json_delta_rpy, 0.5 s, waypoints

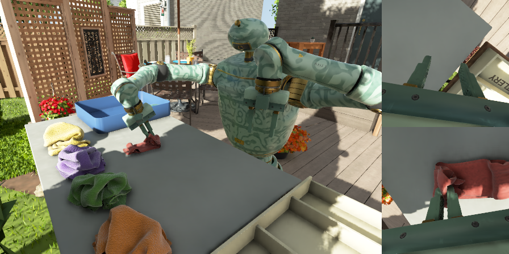R 597 -115 852, -40 2 -92, 91 -8 -40, 8. L 444 288 972, 0 0 -100, -35 94 0, 50. Base. Camera 975 620 1232, -58 -72 -39, -78 62 1

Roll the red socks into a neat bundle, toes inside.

{"right": {"position": {"x": 9.9, "y": -1.0, "z": -14.8}, "rotation": {"roll": 0.1, "pitch": 1.5, "yaw": 1.1}, "grip": 0.04}, "left": {"position": {"x": -0.1, "y": 0.1, "z": 0.0}, "rotation": {"roll": -0.1, "pitch": 0.0, "yaw": 0.0}}, "base": {"forward": 0.0, "left": -0.5, "turn_left": 0.0}}
